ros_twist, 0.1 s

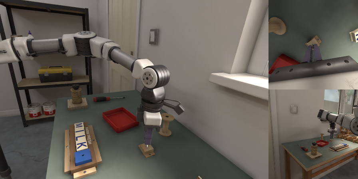R 745 -343 849, -1 1 -100, -40 -91 -1, 8. Base. Camera 527 -677 1170, 40 85 -34, 91 -41 5

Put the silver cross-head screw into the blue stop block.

twist: {linear: {x: -0.055, y: 0.006, z: 0.106}, angular: {x: 0.01, y: 0.00, z: 0.11}}
gripper: {position: 0.000}
cmd_vel: {linear: {x: 0.000, y: 0.000}, angular: {z: 0.00}}
